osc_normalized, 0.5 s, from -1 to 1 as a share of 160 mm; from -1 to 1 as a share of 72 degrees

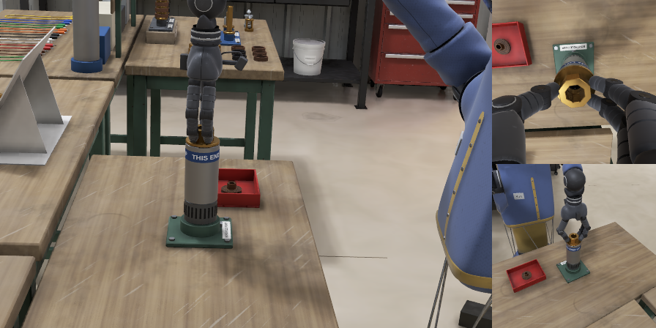R 709 119 241, 0 0 -100, -1 100 0, 40, tips 0 -32 177, 15 31 178, -15 30 179. Camera 491 1727 750, 7 -94 -34, -99 -9 5

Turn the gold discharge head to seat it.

[-0.005, -0.002, 0.001, 0.004, 0.000, -0.462, 0.73, 0.000, 0.190, -0.097, 0.000, -0.173, -0.058, 0.000, -0.175, -0.063]
